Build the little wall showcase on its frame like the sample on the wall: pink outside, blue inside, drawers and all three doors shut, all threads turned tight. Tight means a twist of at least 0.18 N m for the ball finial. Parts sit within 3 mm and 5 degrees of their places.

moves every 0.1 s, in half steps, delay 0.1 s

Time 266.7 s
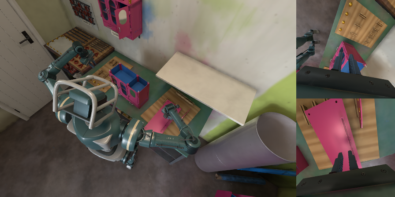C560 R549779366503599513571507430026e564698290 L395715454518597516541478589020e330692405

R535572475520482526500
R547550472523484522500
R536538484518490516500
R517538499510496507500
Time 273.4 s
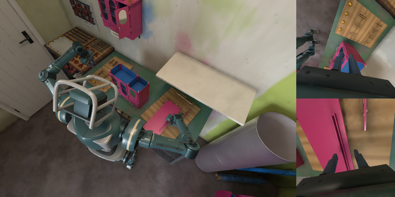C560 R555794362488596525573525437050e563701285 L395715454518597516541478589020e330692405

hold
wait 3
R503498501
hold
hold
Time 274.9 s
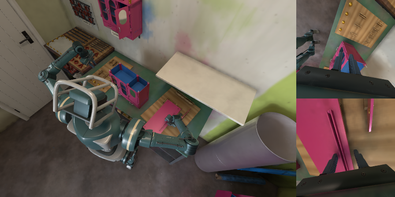C560 R554802364488596524573525436050e564703292 L395715454518597516541478589020e330692405

R502500499500500500460
R500500500500500500460
R500498500500500500461
R500500500
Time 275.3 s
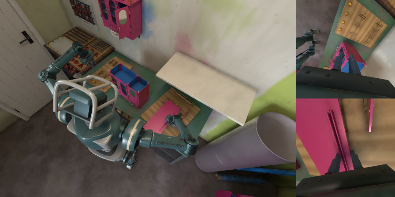C560 R554802364488596524573525436031e564703291 L395715454518597516541478589020e330692405

hold
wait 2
R500494500498500496500
R500490500496500495500
R496482502494500492500
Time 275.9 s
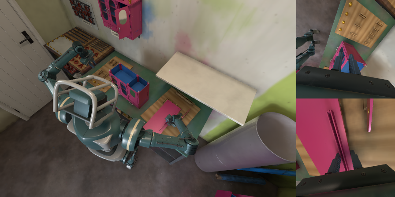C560 R554802364489597523573523436031e564703292 L395715454518597516541478589020e330692405

R495476502491502491500
R495470502491502489500
R495466502490502487500
R492464501489502485500
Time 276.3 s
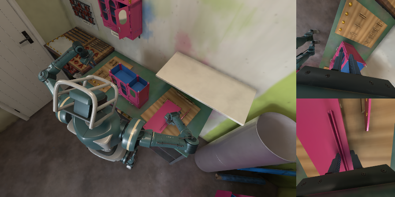C560 R554798364497599515574512434031e564703293 L395715454518597516541478589020e330692405

R491462504487502486500e504490518
R489462505486502484500e503490531
R487460506486502482500
R485456507482502480500
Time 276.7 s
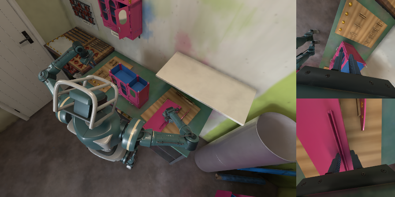C560 R552790364510599505573496432031e565701298 L395715454518597516541478589020e330692405

R484452509479502479500
R480450513479502479500
R478448514480502476500
R478452514480504476500
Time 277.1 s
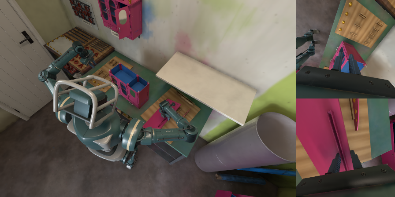C560 R548779367529595487569470433031e564699314 L395715454518597516541478589020e330692405

R480456513482504480500
R483464512484502485500
R487474510488500488500
R492486506495500494500
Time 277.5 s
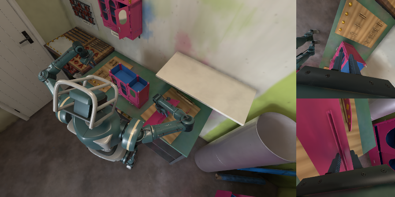C560 R545772369541588475562453437031e562698324 L395715454518597516541478589020e330692405

hold
hold
hold
hold
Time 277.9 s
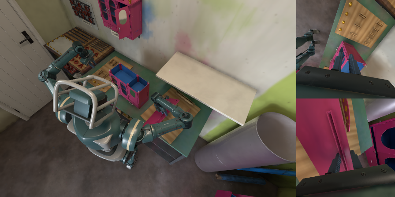C560 R544770370544586473560450438031e561698328 L395715454518597516541478589020e330692405

hold
R497498499
hold
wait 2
R498490501503500503500
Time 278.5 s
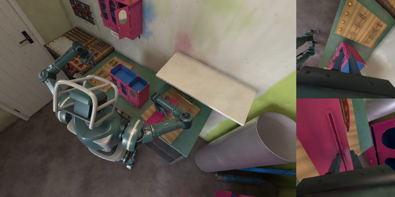C560 R544770369544586473560450438031e561698327 L395715454518597516541478589020e330692405

R498482501504500505500
R496474502508500507500
R495466502509500509500
R492460501509502509500
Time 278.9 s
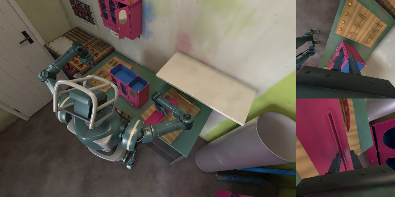C560 R543768370541588475562453437031e562697325 L395715454518597516541478589020e330692405

R488460499509504509500
R484460498508508507500
R481458497506510508500
R476456495503512507500e501480493
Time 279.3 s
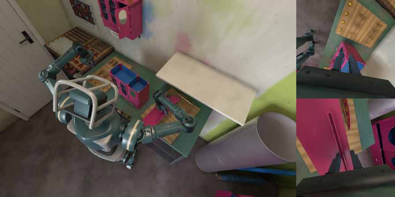C560 R540758369533592479562462431031e563694320 L395715454518597516541478589020e330692405

R473456494502514505500e498478501
R471456493502516505500
R469456494502516505500
R469456494501516506500
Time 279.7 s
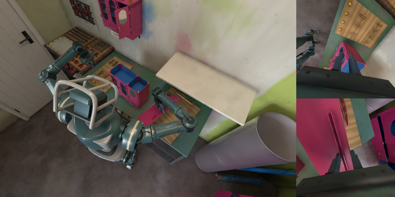C560 R535749368527594477556466424031e563690320 L395715454518597516541478589020e330692405

R469456494501518506500
R469454494502518504500
R469454494502516504500e497474503
R470456492501516506500e493464503
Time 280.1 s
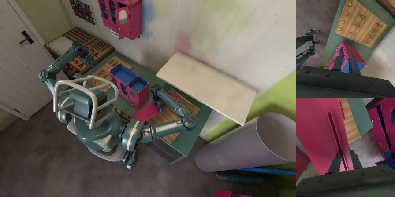C560 R529741367521594475548467418031e562688321 L395715454518597516541478589020e330692405

R471458493501518506500e496470500
R469456494502518505500e495478502
R469456494502516505500e496482502
R469456494502516505500e495480502
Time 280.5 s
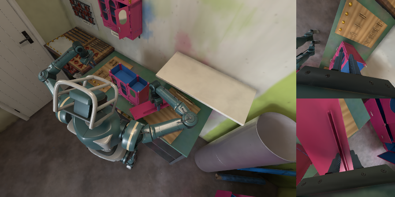C560 R522732365514595472538469413031e561681322 L395715454518597516541478589020e330692405

R471458493502516505500
R470456496502516505500
R469456499502516504500
R467456500500518504500
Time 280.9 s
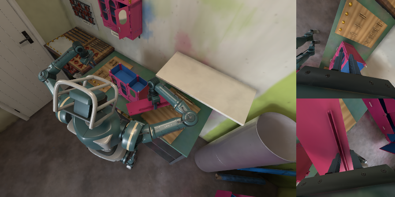C560 R515722364506596472526471408031e560676323 L395715454518597516541478589020e330692405

R467458500500518504500
R464458503502518504500
R462456508502520504500
R458456514499522503500
